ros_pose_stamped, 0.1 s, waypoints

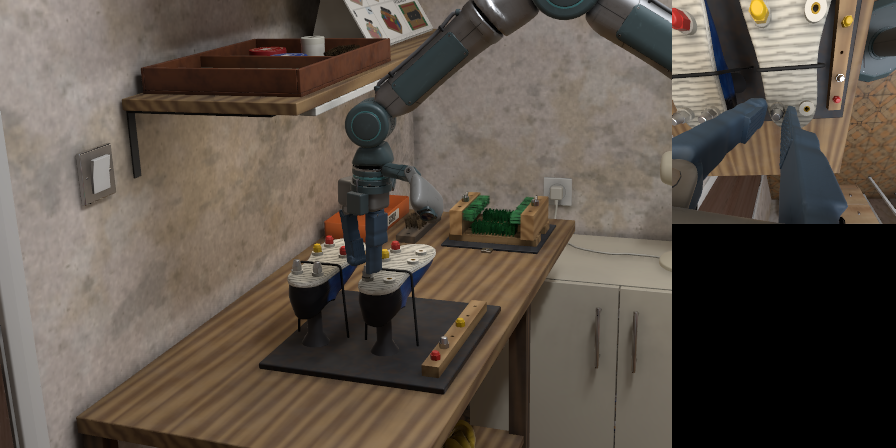R 685 -51 999, 3 1 -100, -82 57 -2, 23. Camera 476 1542 1557, 16 -94 -29, -99 -15 -5
pose: {position: {x: 0.6848, y: -0.0514, z: 0.9993}, orientation: {x: -0.461, y: 0.887, z: -0.001, w: 0.018}}
gripper: {position: 0.0227}

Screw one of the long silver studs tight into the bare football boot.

pose: {position: {x: 0.6830, y: -0.0580, z: 0.9986}, orientation: {x: -0.747, y: 0.664, z: -0.017, w: -0.004}}
